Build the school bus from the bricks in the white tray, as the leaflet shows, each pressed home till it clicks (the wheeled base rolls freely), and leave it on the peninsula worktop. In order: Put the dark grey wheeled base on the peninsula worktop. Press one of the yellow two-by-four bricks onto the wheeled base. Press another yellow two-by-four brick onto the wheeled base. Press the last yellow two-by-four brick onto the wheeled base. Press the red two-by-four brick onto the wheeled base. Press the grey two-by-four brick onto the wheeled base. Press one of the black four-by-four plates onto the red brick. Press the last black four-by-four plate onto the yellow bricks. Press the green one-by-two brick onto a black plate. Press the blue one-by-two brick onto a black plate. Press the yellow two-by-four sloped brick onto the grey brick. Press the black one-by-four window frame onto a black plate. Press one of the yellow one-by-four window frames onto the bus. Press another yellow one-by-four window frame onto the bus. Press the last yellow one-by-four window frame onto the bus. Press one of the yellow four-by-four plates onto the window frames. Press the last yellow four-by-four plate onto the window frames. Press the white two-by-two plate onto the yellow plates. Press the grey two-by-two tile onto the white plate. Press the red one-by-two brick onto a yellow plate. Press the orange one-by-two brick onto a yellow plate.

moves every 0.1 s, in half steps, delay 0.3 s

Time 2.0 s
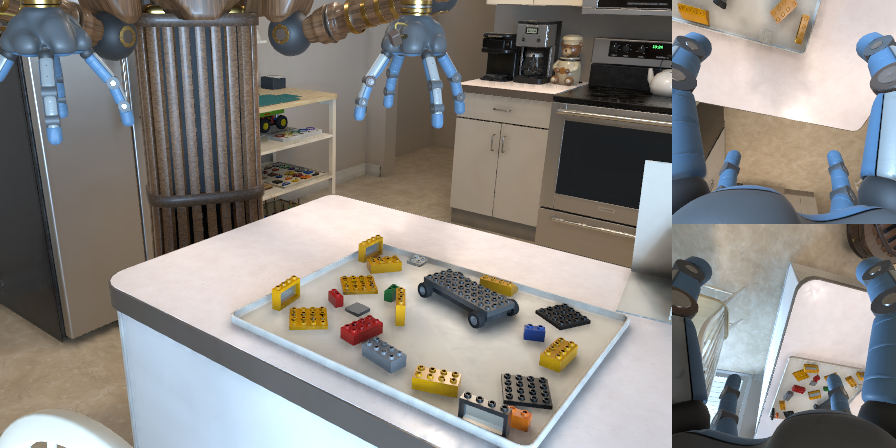C520 R381551516500600500595500532195t500390679i609500679m500609679r391500679e306496582 L535554567500600500405500468195t500610679i610500679m500390679r390500679e559499668

B480569441
B481568441
B481567442
B481565444
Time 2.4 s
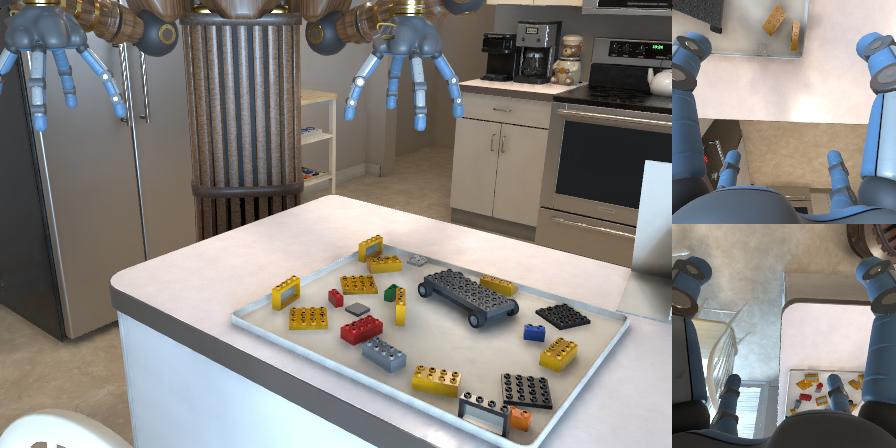C520 R371551541500600500599500514195t500390679i609500679m500609679r391500679e309496620 L531554562500600500401500486195t500610679i610500679m500390679r390500679e574499657

B482563446
B482560448
B483557451
B484554454
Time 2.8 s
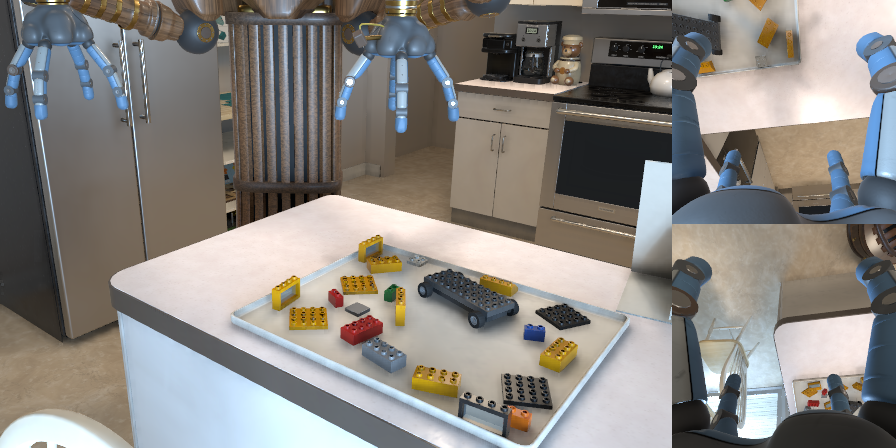C520 R365551563500600500600500498195t500390679i609500679m500609679r391500679e318496655 L528554559500600500400500501195t500610679i610500679m500390679r390500679e586499645

B485550456
B486546459
B487542464
B488538468
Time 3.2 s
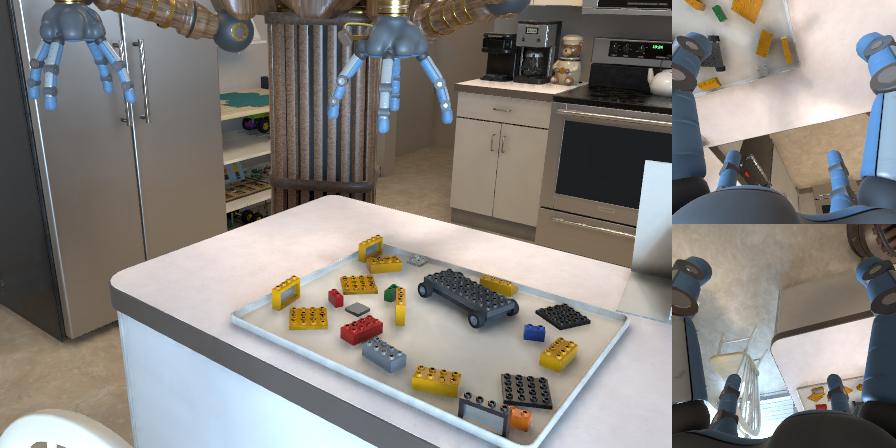C520 R364551585500600500599500483195t500390679i609500679m500609679r391500679e331496684 L524554557500600500401500517195t500610679i610500679m500390679r390500679e594499633

B489533471
B491528475
B493523480
B494518485
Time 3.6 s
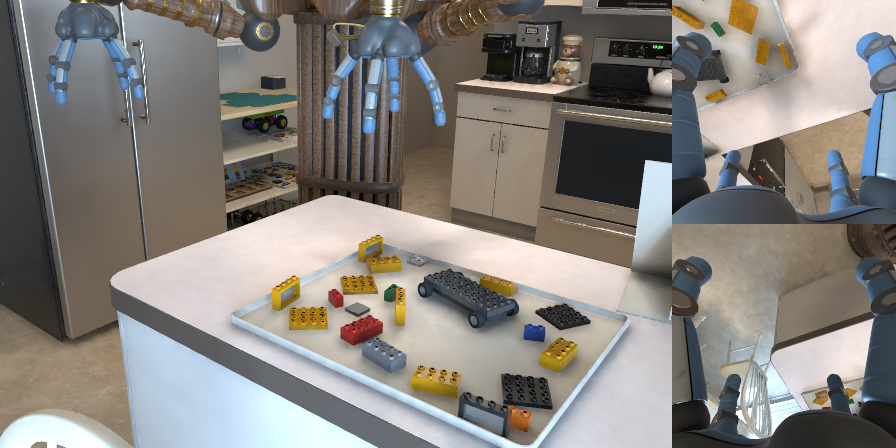C520 R365551604500600500596500471195t500390679i609500679m500609679r391500679e344496704 L520554555500600500404500529195t500610679i610500679m500390679r390500679e599499623

B495513489
B497507493
B499503497
B500504497
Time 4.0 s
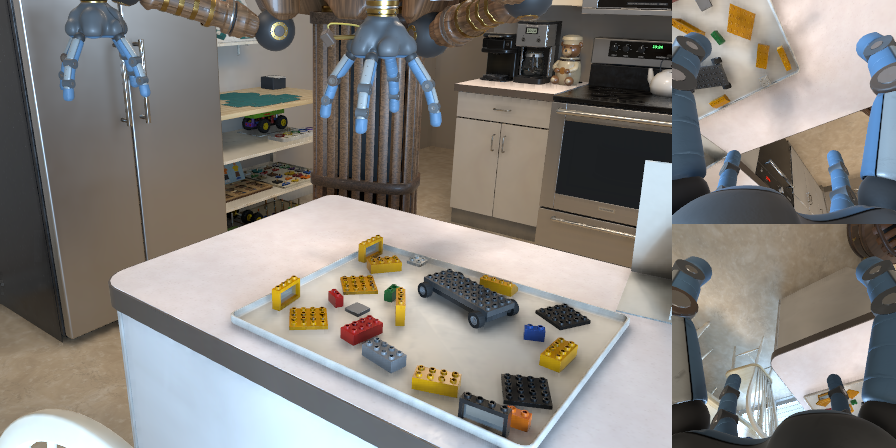C520 R367551611500600500594500466195t500390679i609500679m500609679r391500679e352496714 L519554555500600500406500534195t500610679i610500679m500390679r390500679e602499617

B499510493
B498517487
B496524483
B495530479
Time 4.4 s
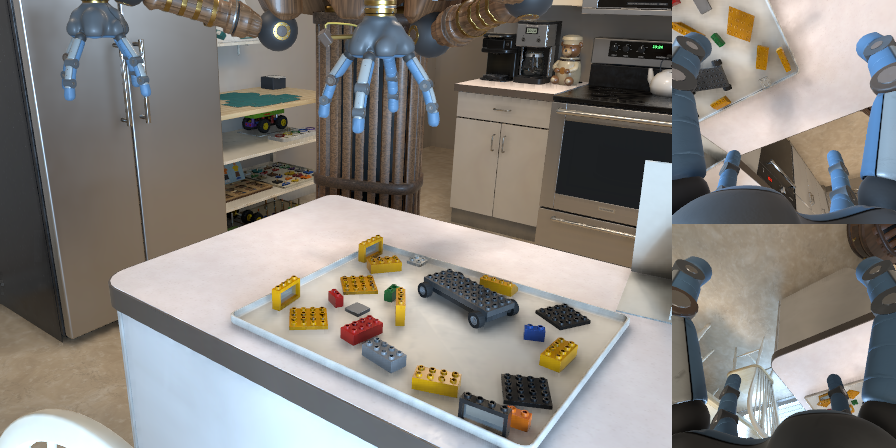C520 R366551614500600500593500464195t500390679i609500679m500609679r391500679e354496717 L517554554500600500407500536195t500610679i610500679m500390679r390500679e602499615

B495535475
B495540471
B494545467
B494550463
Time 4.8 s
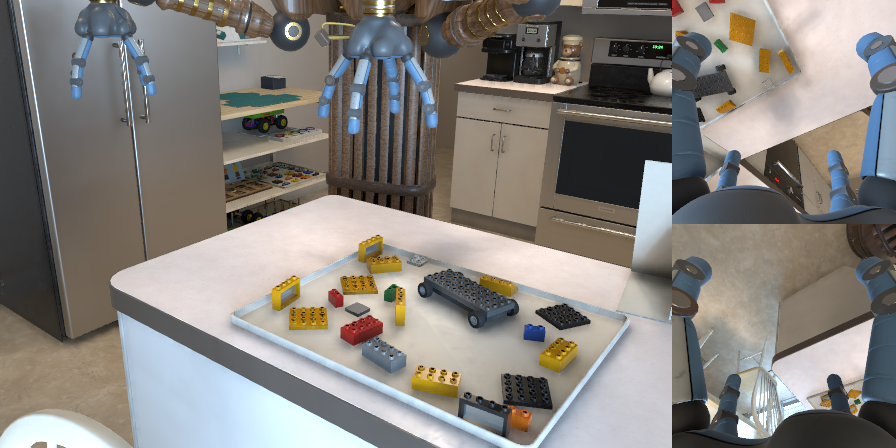C520 R369551619500600500591500460195t500390679i609500679m500609679r391500679e362496723 L517554553500600500408500540195t500610679i610500679m500390679r390500679e605499609

B494554460
B493558458
B493561456
B493564453
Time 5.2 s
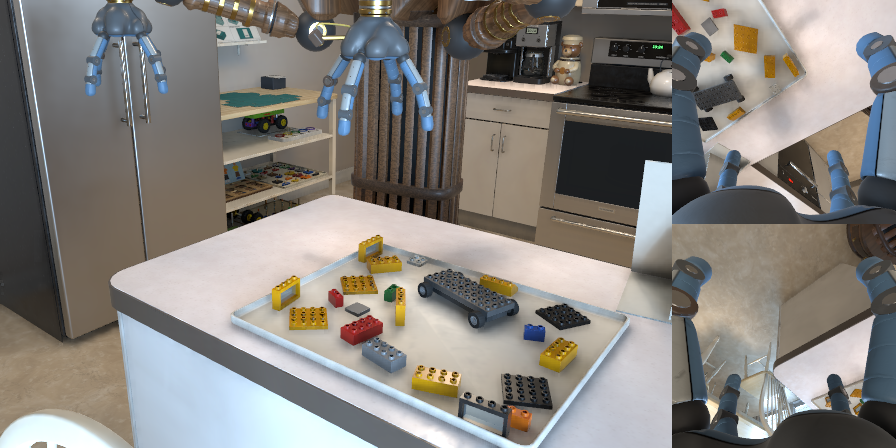C520 R376551631500600500586500449195t500390679i609500679m500609679r391500679e378496733 L515554548500600500414500551195t500610679i610500679m500390679r390500679e608499596

B492566452
B492568451
B492568450
B493569449
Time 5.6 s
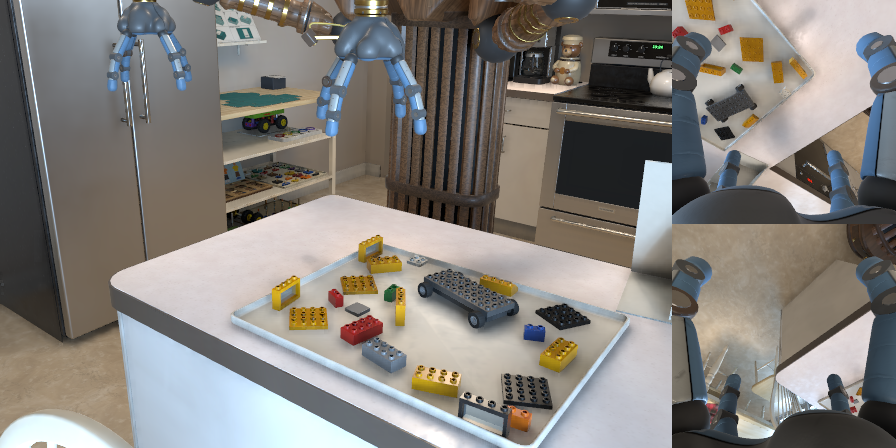C520 R387551644500600500578500438195t500390679i609500679m500609679r391500679e402496745 L513554542500600500422500562195t500610679i610500679m500390679r390500679e611499577

B492569450
B492568451
B493566452
B493564453
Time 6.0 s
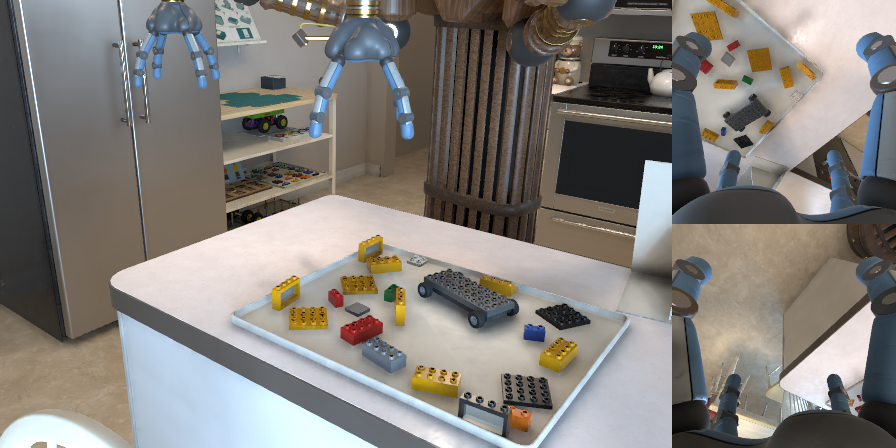C520 R398551655500600500569500428195t500390679i609500679m500609679r391500679e431496754 L510554537500600500431500572195t500610679i610500679m500390679r390500679e612499556

B493561455
B493558457
B494554460
B494550463
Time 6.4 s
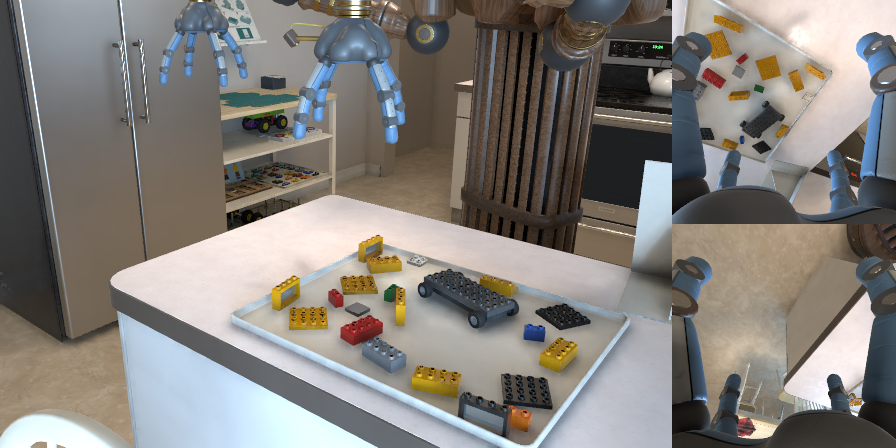C520 R415551667500600500556500417195t500390679i609500679m500609679r391500679e460496758 L505554531500600500444500583195t500610679i610500679m500390679r390500679e609499536

B494545467
B494540471
B495535475
B496530478
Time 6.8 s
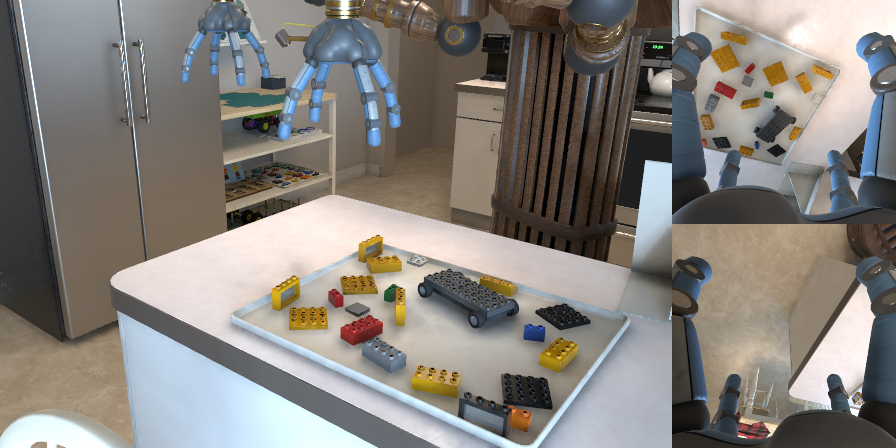C520 R427551673500600500546500411195t500390679i609500679m500609679r391500679e484496759 L500554528500600500454500589195t500610679i610500679m500390679r390500679e604499519

B497524482
B498517487
B498510492
hold
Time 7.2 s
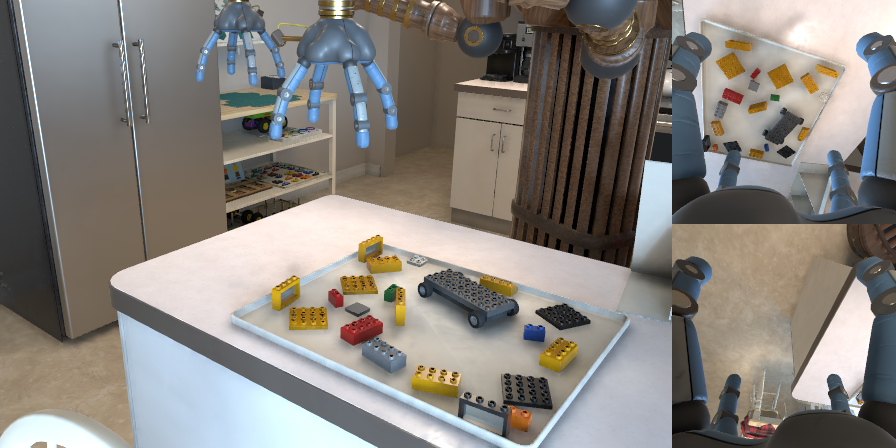C520 R436550676500600500539500408195t500390679i609500679m500609679r391500679e500496757 L498554526500600500461500592195t500610679i610500679m500390679r390500679e600499509

hold
hold
hold
hold
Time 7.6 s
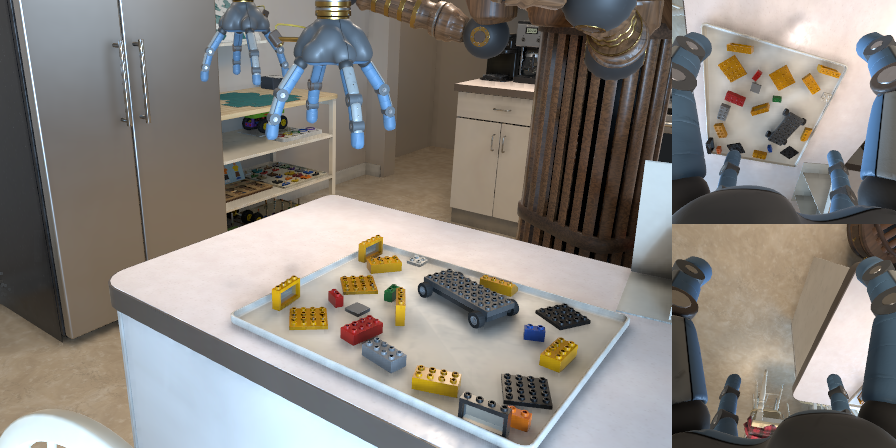C520 R438551677500600500537500407195t500390679i609500679m500609679r391500679e505496757 L497554526500600500463500593195t500610679i610500679m500390679r390500679e599499506

hold
hold
hold
hold
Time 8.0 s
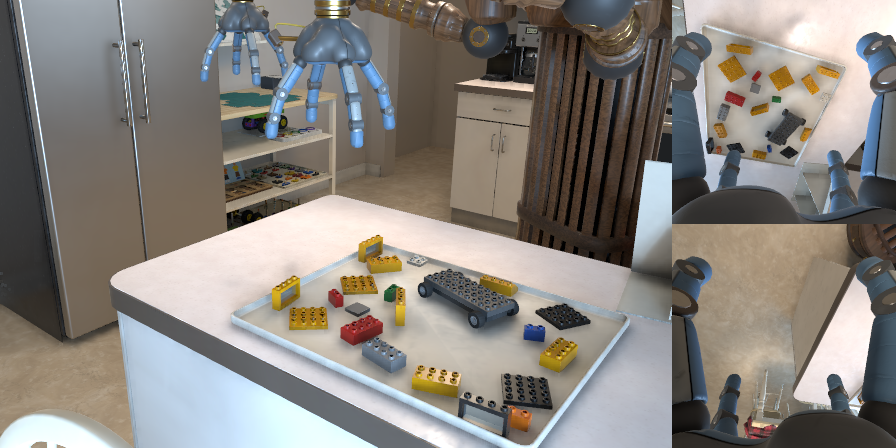C520 R438551678500600500537500407195t500390679i609500679m500609679r391500679e505496757 L497554527500600500463500593195t500610679i610500679m500390679r390500679e599499506

hold
B505503500
B512507500
B517509500
B515507500
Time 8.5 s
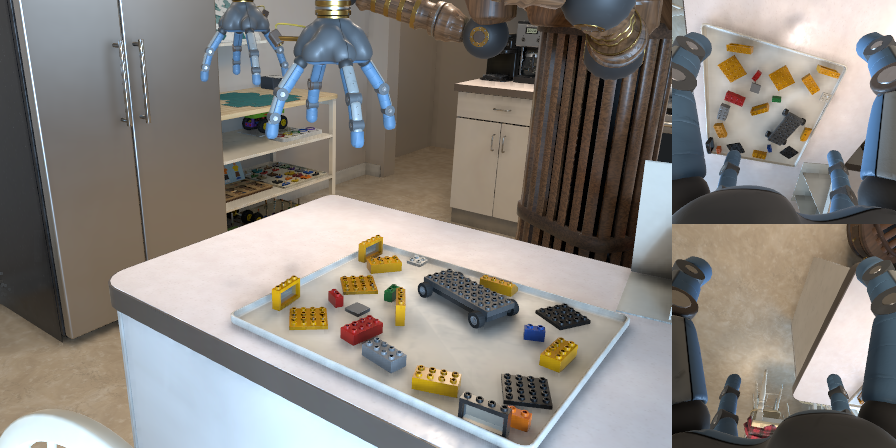C520 R438551678500600500537500407195t500390679i609500679m500609679r391500679e505496757 L497554526500600500463500593195t500610679i610500679m500390679r390500679e599499506

B508504500
hold
hold
hold
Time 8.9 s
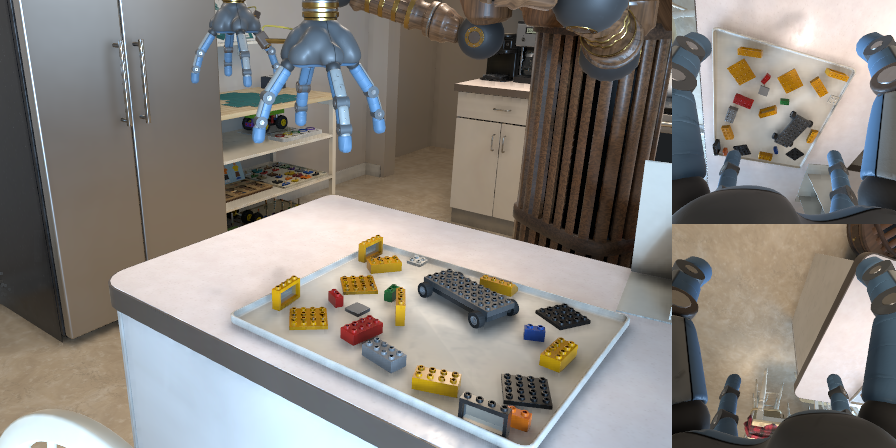C520 R432551671500600501537500407195t500390679i609500679m500609679r391500679e500496752 L491555520501600501463500593195t500610679i610500679m500390679r390500679e594499501

hold
hold
hold
hold
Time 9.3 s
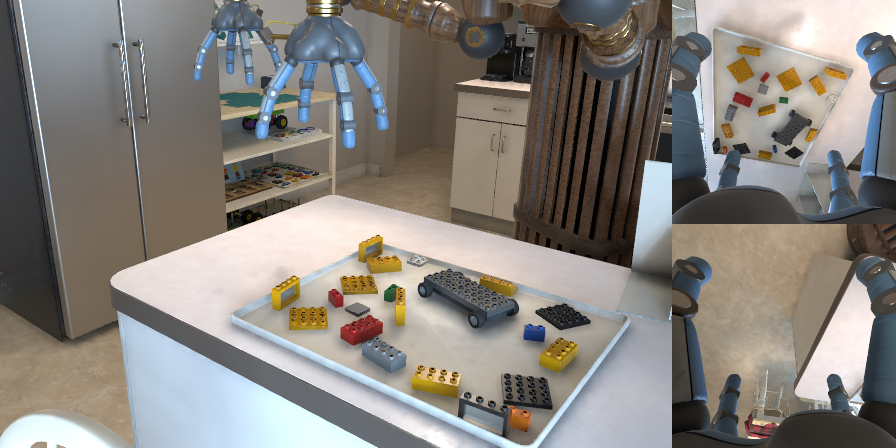C520 R434550673500600500537500407195t500390679i609500679m500609679r391500679e501496752 L493553522500600500463500593195t500610679i610500679m500390679r390500679e595499500

hold
hold
hold
L502500501i507500497r493500497
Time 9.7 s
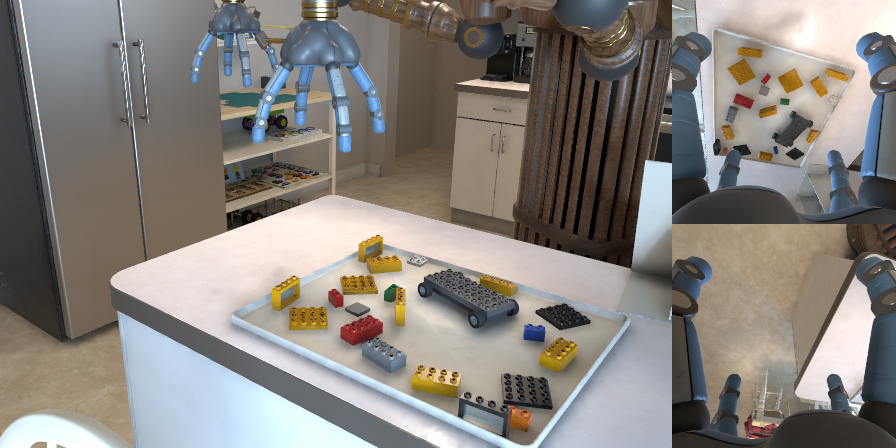C520 R433551672500600500537500407195t500390679i609500679m500609679r391500679e500496751 L492555521501600500463500593195t500610679i610500679m500390679r390500679e594499501

Li520500491r481500491
R501500498 Li525500487r475500487
Li522500487r478500487
Li516500489r485500489
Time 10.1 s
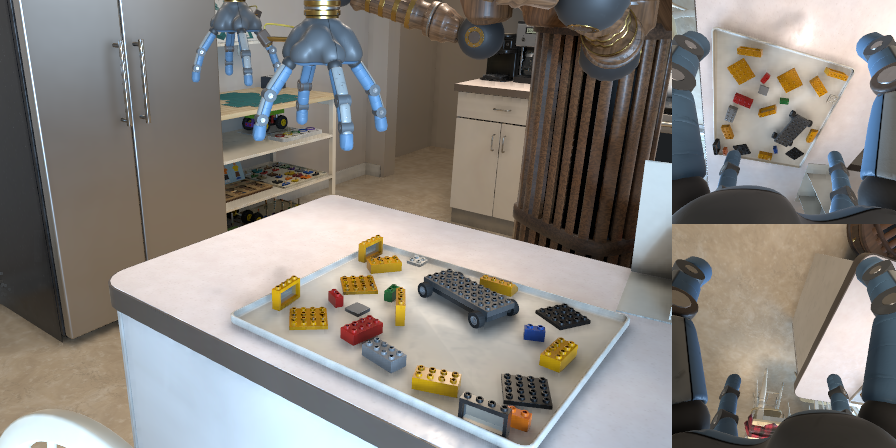C520 R433551672500600500537500407195t500390679i609500679m500609679r391500679e500496752 L492554521500600500463500593195t500610679i614500677m500390679r386500677e594499500

Li512500491r488500491
hold
hold
L515510495500508500500t500497500m500503500
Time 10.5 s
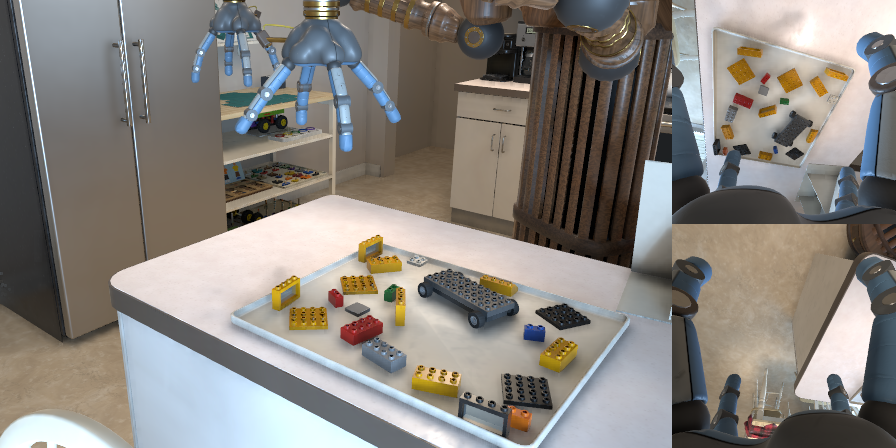C520 R433551672500600500537500407195t500390679i609500679m500609679r391500679e500496752 L492554521500600500463500593195t500610679i642500661m500390679r360500662e594499500

L532522492500518500500t500491500m500509500
L546534487501526498500t500488500m500512500
L559540483501532498500t500490500m500511500
L562546481501536498500t500493500m500511500
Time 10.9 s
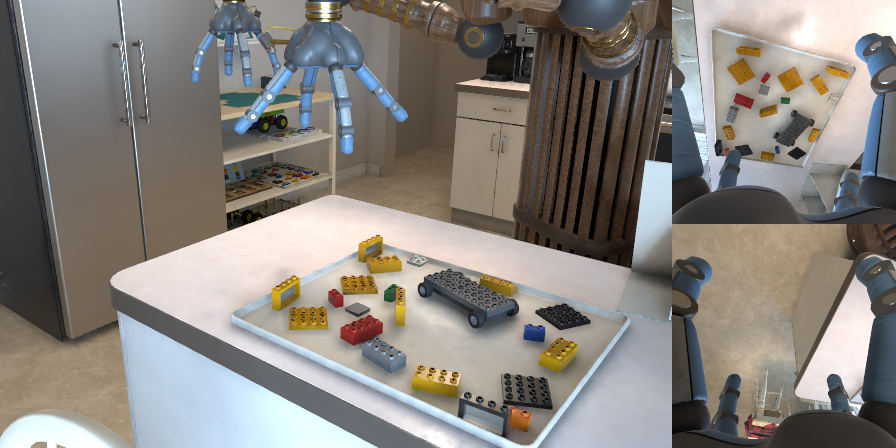C520 R433551672500600500537500407195t500390679i609500679m500609679r391500679e500496751 L493555521500600500465500594195t500609679i644500659m500391679r354500657e595500500

L563546484501536498500t500495500m500511500e546528477
L563548484499536497500t500495500m500511500
L561546483499536497500t500494500m500511500
L560546484501536498500t500492500m500511500
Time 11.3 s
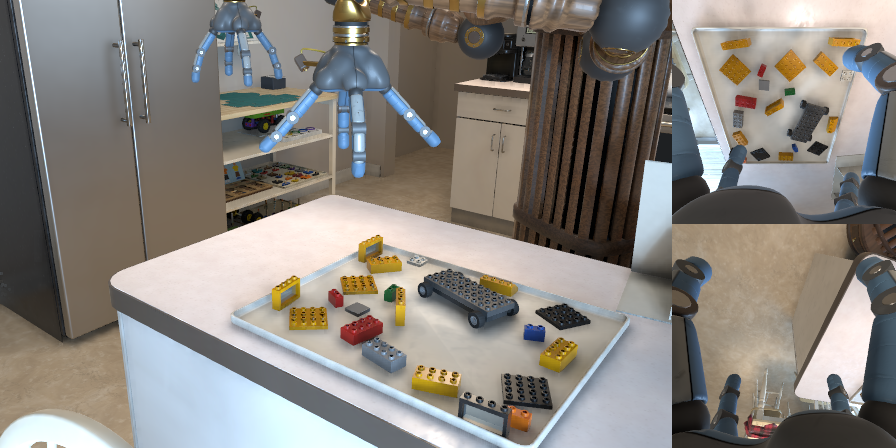C520 R433551672500600500537500407195t500390679i609500679m500609679r391500679e500496752 L505564517501600500488500599169t500595679i644500659m500406679r354500657e606506494

L563546484501536498500t500492500m500511500
L563546484499534497500t500492500m500511500e549528487
L561546483499534497500t500492500m500512500e547522490
L561546483499536497500t500492500m500512500
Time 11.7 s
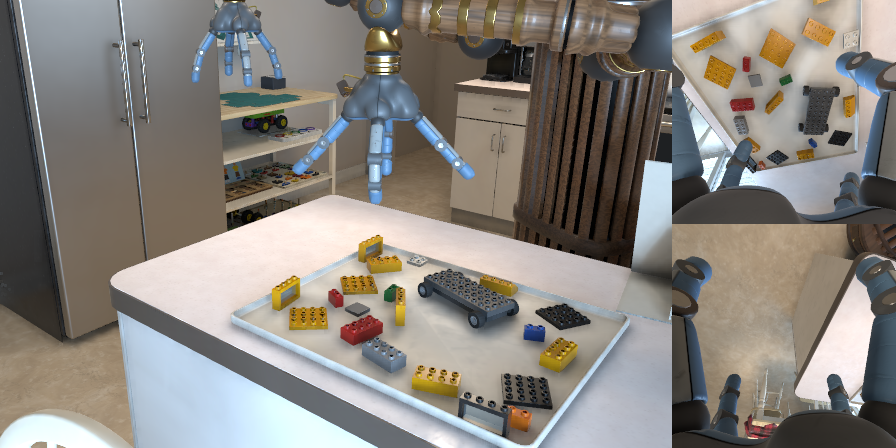C520 R433551672500600500537500407195t500390679i609500679m500609679r391500679e500496751 L520576513502600499520500598144t500586679i644500659m500422679r354500657e618512489

L563546484499536497500t500492500m500512500
L563546484499536497500t500492500m500512500
L560546484498536499500t500490500m500513500
L561544483498534499500t500488500m500512500e552524498
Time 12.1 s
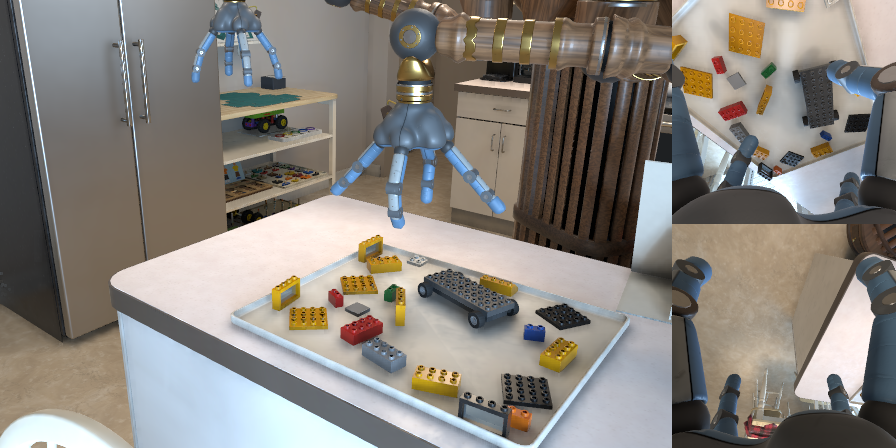C520 R433551672500600500537500407195t500390679i609500679m500609679r391500679e500497751 L533587509503600498546500589120t500575679i644500659m500436679r354500657e631518486

L563546484499534497500t500488500m500506500e555520500
L560546484498534499500t500487500m500504500e554520502
Re495508490 L556546487498532499500t500487500e548524503
L540538490498524499500t500493498i501500499m500512497r501500501
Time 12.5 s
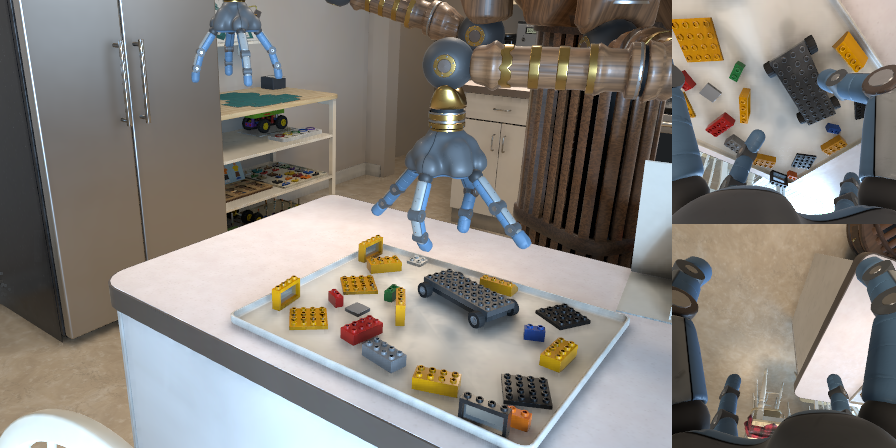C520 R433550672500600500537500407195t500390679i609500679m500609679r391500679e500496751 L547597504503600496569500572091t500562679i644500659m500451679r354500657e645525485

L525536495501514498500t500498500i502500498m500501500r501500500
L513520499t500498500m500498500
Li503500497r498500498
L501498503
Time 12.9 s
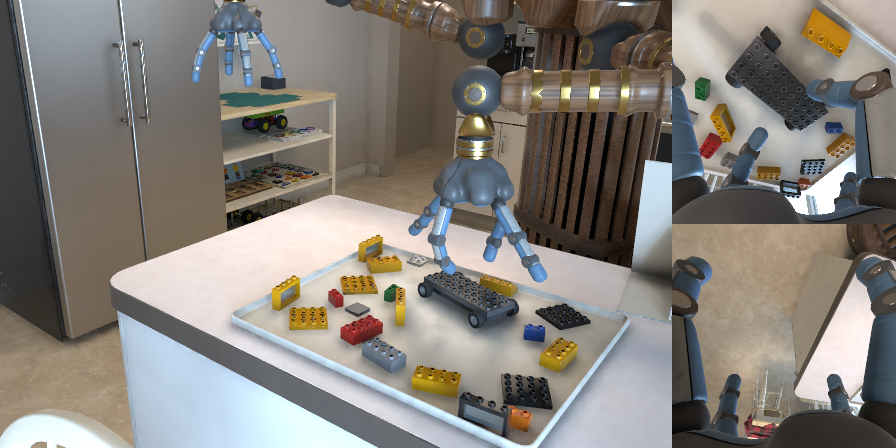C520 R433551672500600500537500407195t500390679i609500679m500609679r391500679e500496751 L557608501503600495583500556071t500548678i644500660m500458678r354500658e657529486

Lr495500496
Li504500496r496500496
Lr498500498
hold
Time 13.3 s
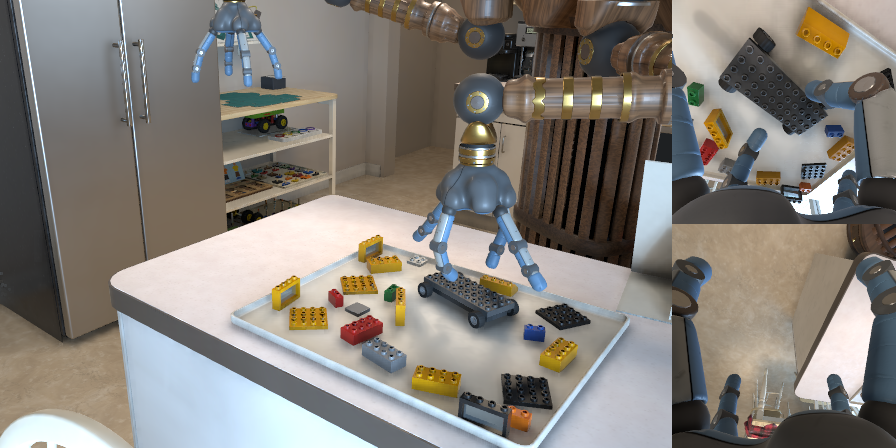C520 R433551672500600500537500407195t500390679i609500679m500609679r391500679e500496751 L558609501503600496584500555073t500547679i643500660m500454679r357500660e658531486

L503496502
hold
hold
hold
L497516505499502502500
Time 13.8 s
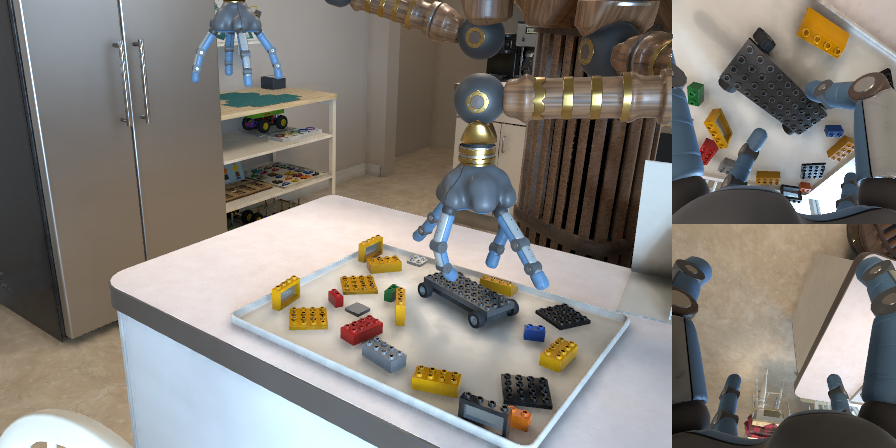C520 R433551672500600500537500407195t500390679i609500679m500609679r391500679e500496751 L558609501503600495584500555074t500547679i643500660m500454679r354500657e658531486

L493534507
L494540506
L498538503
L501532503e493514500
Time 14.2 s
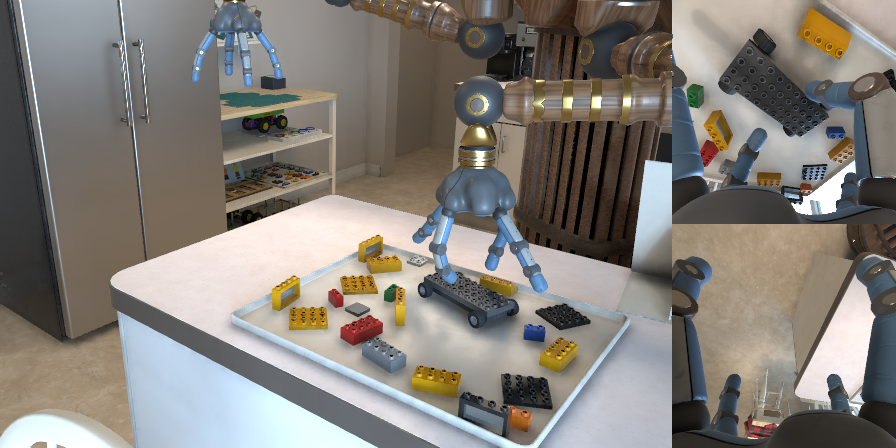C520 R433551672500600500537500407195t500390679i609500679m500609679r391500679e500496751 L558611501503600495584500555074t500547679i643500660m500454679r354500657e658532486

L502522501
L502510501
hold
hold
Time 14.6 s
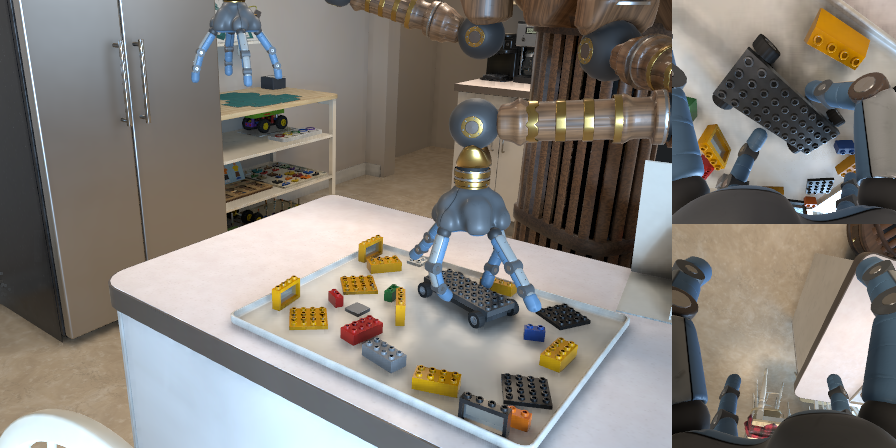C520 R433551672500600500537500407195t500390679i609500679m500609679r391500679e500496751 L557620502503600495584500554074t500547679i643500660m500454679r354500657e657537486

Lt500497500i502500498m500502500
Lt500492500m500508500
Lt500494500m500505500
Lt500497499i502500498m500506499r503500503
Lt500496498i498500502m500507497r507500506
